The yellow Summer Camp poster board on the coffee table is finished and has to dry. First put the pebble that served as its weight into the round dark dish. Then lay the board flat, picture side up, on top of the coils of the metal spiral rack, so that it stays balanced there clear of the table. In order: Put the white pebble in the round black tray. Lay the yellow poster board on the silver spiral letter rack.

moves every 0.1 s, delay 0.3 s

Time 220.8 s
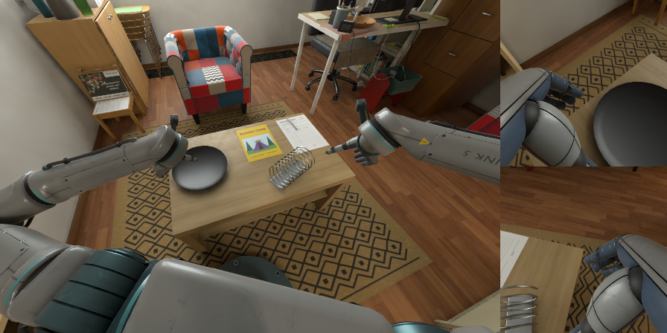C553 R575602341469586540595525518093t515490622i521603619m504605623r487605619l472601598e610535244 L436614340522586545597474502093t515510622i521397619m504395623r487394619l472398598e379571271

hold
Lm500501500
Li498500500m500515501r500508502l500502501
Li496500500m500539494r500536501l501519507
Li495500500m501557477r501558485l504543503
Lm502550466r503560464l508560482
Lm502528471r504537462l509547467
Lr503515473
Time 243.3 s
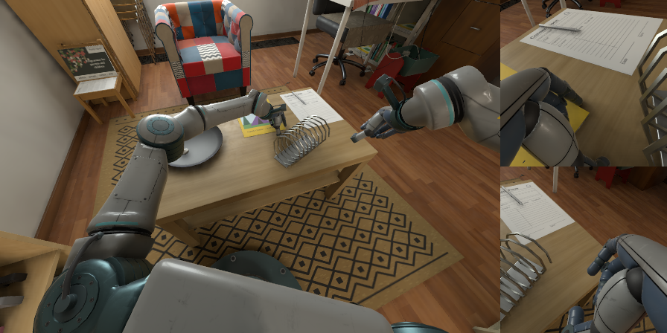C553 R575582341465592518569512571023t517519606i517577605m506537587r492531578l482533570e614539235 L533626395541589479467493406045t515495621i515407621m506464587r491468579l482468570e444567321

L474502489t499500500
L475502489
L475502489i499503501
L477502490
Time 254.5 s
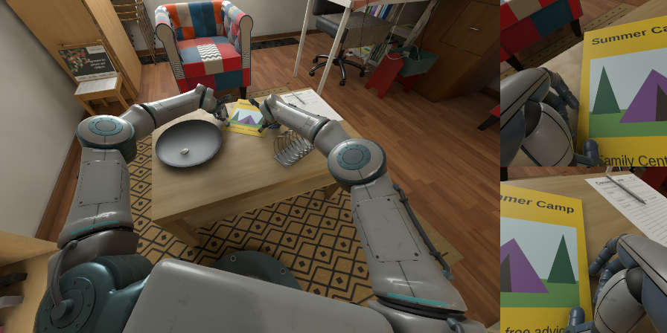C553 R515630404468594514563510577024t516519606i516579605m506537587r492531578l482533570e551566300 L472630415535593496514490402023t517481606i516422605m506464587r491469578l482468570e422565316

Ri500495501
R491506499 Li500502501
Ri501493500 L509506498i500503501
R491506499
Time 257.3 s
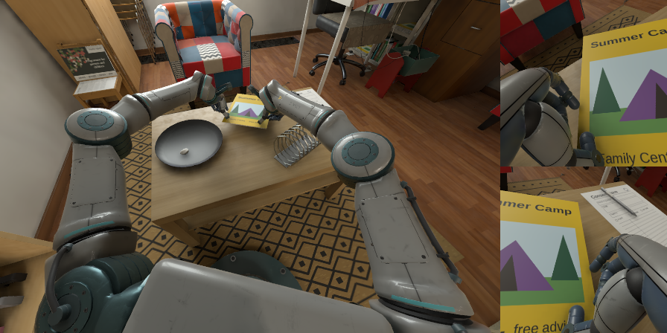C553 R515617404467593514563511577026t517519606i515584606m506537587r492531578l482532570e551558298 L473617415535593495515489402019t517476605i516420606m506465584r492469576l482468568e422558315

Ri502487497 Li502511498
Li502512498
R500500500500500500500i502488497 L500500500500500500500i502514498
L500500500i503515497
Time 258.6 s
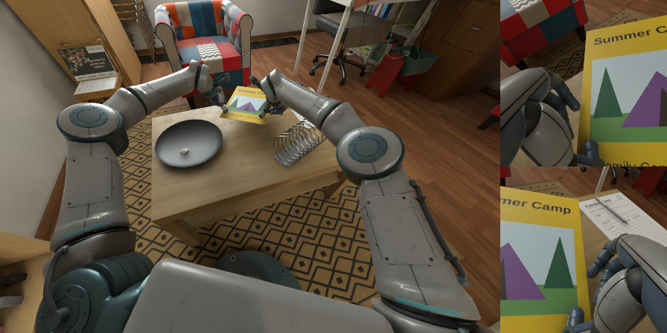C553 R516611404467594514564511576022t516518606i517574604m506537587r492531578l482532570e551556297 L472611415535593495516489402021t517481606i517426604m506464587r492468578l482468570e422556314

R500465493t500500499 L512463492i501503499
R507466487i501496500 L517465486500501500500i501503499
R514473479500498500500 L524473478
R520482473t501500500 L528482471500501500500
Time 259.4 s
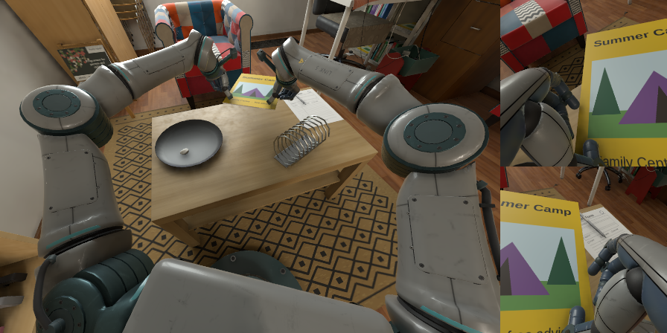C553 R523590396468594514564510576023t516519606i516578605m506537587r492531578l482532570e563541291 L480590406535593496517489402023t517481606i516422605m506464587r492468578l482468570e420545310

R527501465500498501500i501494498 L534499464
R526500466 L534499463500501500500
R527500467500497500500 L534499464
R527499466i502493498 L535500464500501499500i501506499
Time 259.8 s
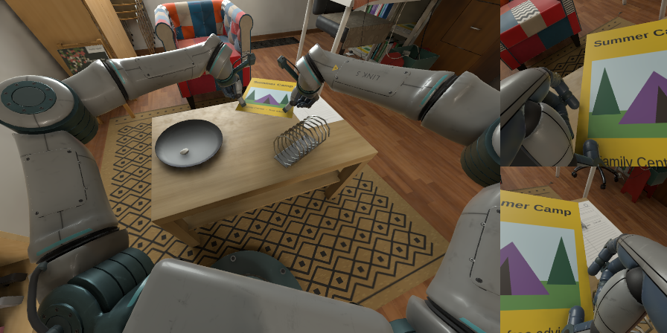C553 R538589380468593515563510577023t517519606i516578606m506537587r492531578l482532570e586533277 L495589390535594496518490402023t517481606i516422605m506464587r492468578l482468570e419539307

R527499465 L535500464
R526499466 L534499464501501500500
R525500467 L533499465i501506498
R522501470 L530500468
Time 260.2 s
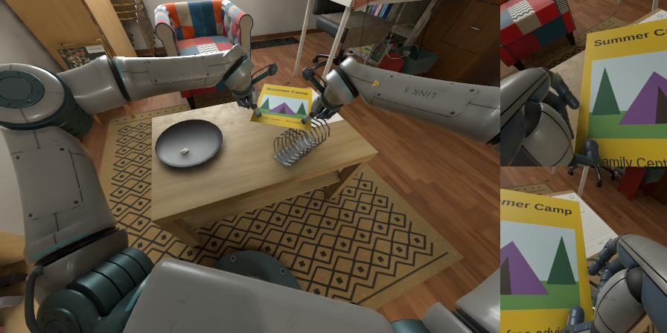C553 R551590365467593515562510578023t517519606i516578605m506537587r492531578l482532570e599532263 L508590376536593497519490402023t517481606i516422605m506464587r492468578l482468570e422535305

R517505477500497500500 L525504474
R510509485i501493499 L518508482
R503510492 L511510490i502507499
R498508497 L506508495
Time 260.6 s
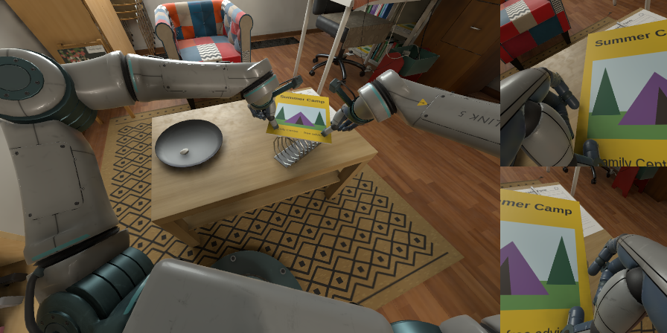C553 R563590352467593515562509578023t517519606i516578605m506537587r492531578l482532570e609536249 L520590362536593498520490402023t517481606i516422605m506464587r492468578l482468570e428531305

hold
Rt499499500i502492498
hold
Ri502491498 Li502508498
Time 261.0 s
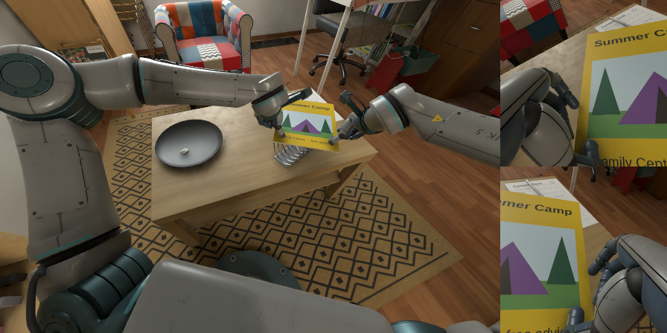C553 R566594349467593515562510578023t517519606i516578605m506537587r492531578l482532570e611538247 L523594359536593498520490402023t517481606i516422605m506464587r492468578l482468570e429531306

L504499498
R495501500 L504501498
R495505499 L504505497
R495509498 L504509496
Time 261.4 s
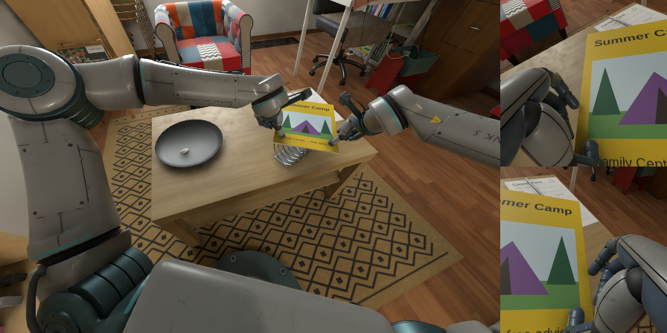C553 R566594349467593514562510578024t516518606i516578605m506537587r492531578l482532570e611538247 L523594359536593498520490402023t517481606i516422605m506464587r492468578l482468570e429531306

R495512497t500501500i502491498 L504511496
R494511498 L503511496
R495508499 L503508497i502508499
R495505500 L504505498
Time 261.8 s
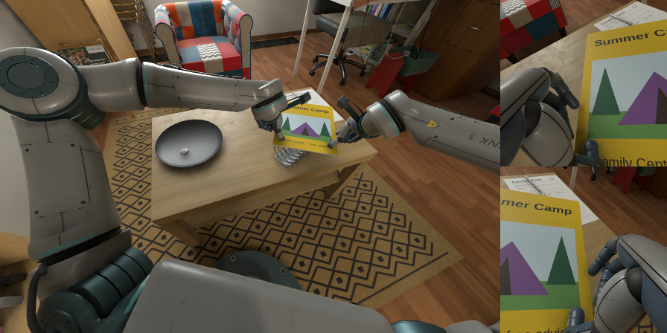C553 R566597349467593515562510578024t516518606i516578605m506537587r492531578l482532570e611539247 L523596359536593498520490402023t517481606i516422605m506464587r492468578l482468570e429532306

R496504500i502491498 L505503498i502508499
R495504500 L505504498
R495504499
hold
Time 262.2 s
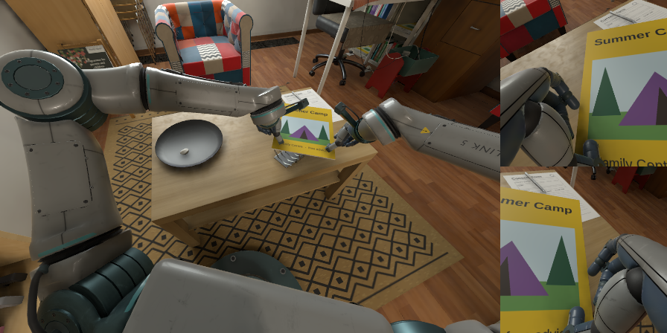C553 R566600349467593515562509578022t516519606i516577605m506537587r492531578l482532570e612540248 L522599359536593498520491402023t517481606i516423605m506464587r492468578l482468570e430533307

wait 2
R495502500t501499500 L504502497
R496501500 L504501497t499501500
R497501500i502492499 L503501498
R497501499 L502501498
R498501499t499500500i501494499 L501501498
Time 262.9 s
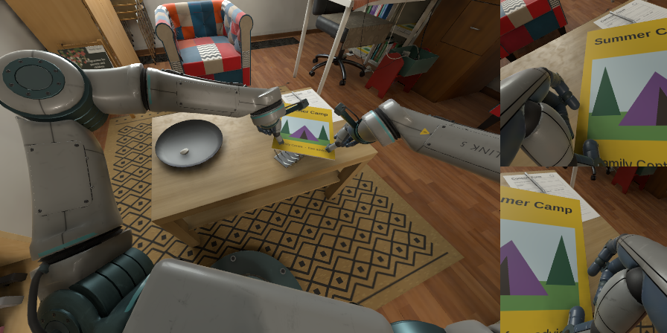C553 R566600349467593515562509578022t517519606i516576605m506537587r492531578l482532570e612540248 L522599359536593498520491402022t517481606i516423605m506464587r492468578l482468570e429533307

R499501499 L501501499500501500500
Ri501496500 L501501499i501506499
R500500499 L500501499t499500500
R500500499i501497500 L499501499i501504499
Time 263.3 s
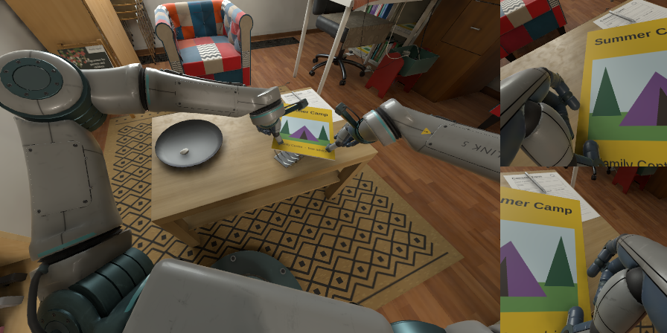C553 R566600348467593515561509578022t517518606i517575605m506537587r492531578l482532570e612540247 L522599358536593498519490402023t516482606i516424605m506464587r492468578l482468570e429533307

R501501499i501499500
R501500499 L499500500i501502500
R501499499i500501500 L498499500t499499500i500501500
R502498500i499502500 L498498500i500499500
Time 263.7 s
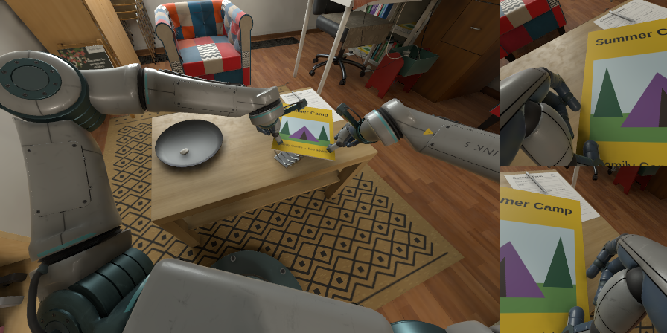C553 R566600348467593514561509579021t516519606i517573605m506537587r492531578l482532570e612540247 L522599358536593498519490402022t516482606i517426605m506464587r492468578l482468570e428533307

R502497500i499504500 L498496501i499497500
R503495499 L497494501t501500500i499496500
R504492499 L495492501
R508488498 L492488502
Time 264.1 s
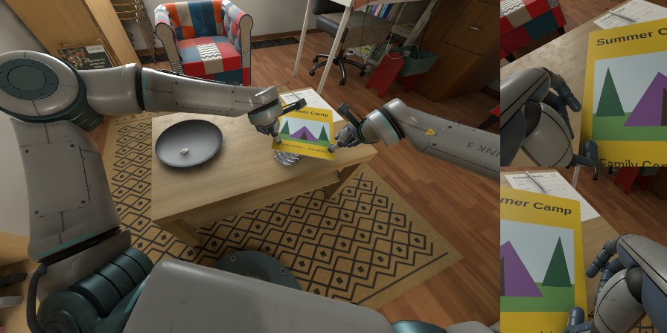C553 R567599348467593514560509579022t516519606i517574605m506537587r492531578l482532570e613540246 L521599358536593498519490402021t516481606i517427605m506464587r492468578l482468570e428533306

R513484497 L488484503i500499500
R518479494 L482479503
R522474492 L476474503
R522472491 L475473501
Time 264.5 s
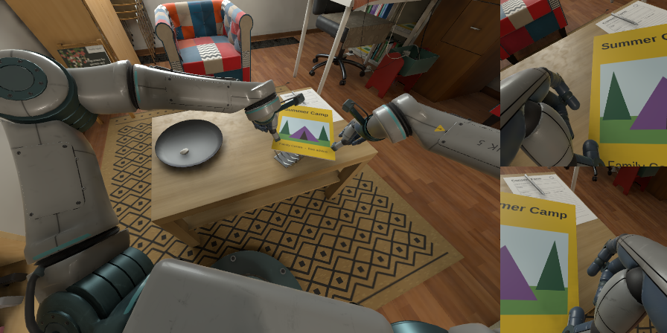C553 R570595347467593514560509579023t516519606i517577605m506537587r492531578l482532570e614540243 L518595359536593498519491402022t516481606i517423605m506464587r492468578l482468570e424531304

R521473490 L477473500
R517478491 L481478499
R513484493 L485484499
R508490495 L490490500
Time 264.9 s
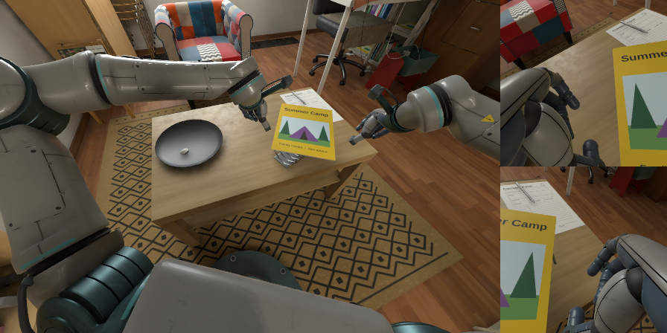C553 R578585344467593515560509579023t516519606i517577605m506537587r492531578l482532570e615542237 L510585360536593498519491402023t517481606i517423605m506464587r492468578l482468570e417530300

R504495497 L495495500
R502498499 L498498500
hold
hold
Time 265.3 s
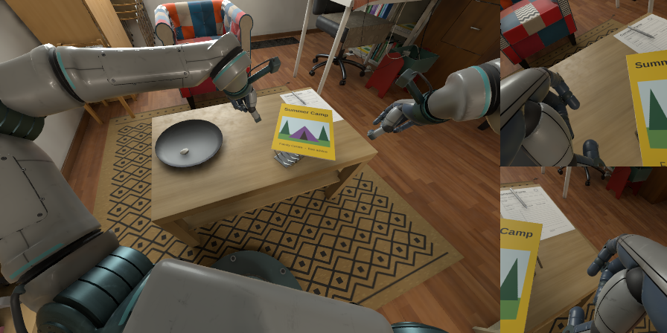C553 R584578341467593514560509579023t516519606i517577605m506537587r492531578l482532570e616543232 L503577360536593498518491402023t517481606i517423605m506464587r492468578l482468570e412530296

hold
hold
hold
hold
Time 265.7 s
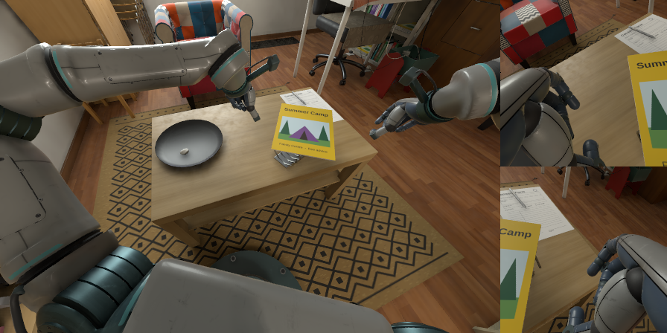C553 R584577340467593514560509579023t516519606i517577605m506537587r492531578l482532570e616543232 L502577359536593498518491402023t517481606i517423605m506464587r492468578l482468570e412530295

hold
hold
hold
hold
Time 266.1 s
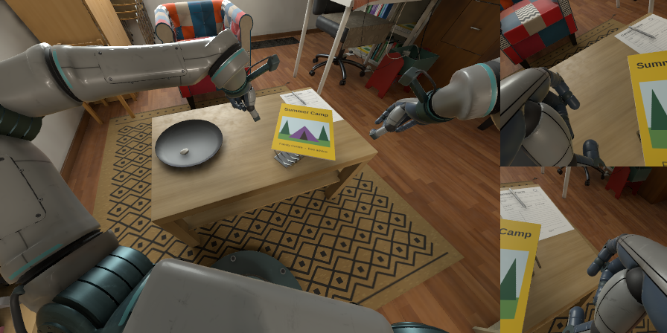C553 R584577340467593514560509579023t516519606i517577605m506537587r492531578l482532570e616543232 L502577359536593498519491402023t517481606i517423605m506464587r492468578l482468570e412530295

hold
hold
hold
hold
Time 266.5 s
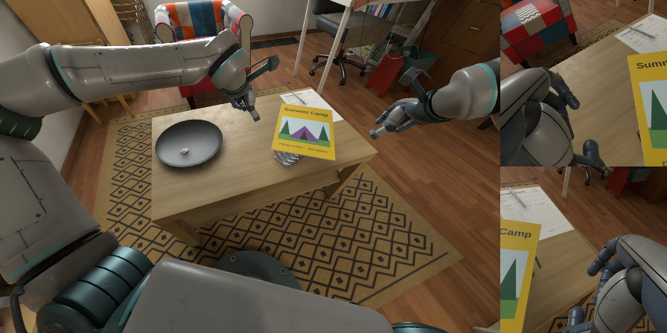C553 R584577340467593514560509579023t516519606i517577605m506537587r492531578l482532570e616543232 L502577359536593498519491402023t517481606i517423605m506464587r492468578l482468570e412530295

done
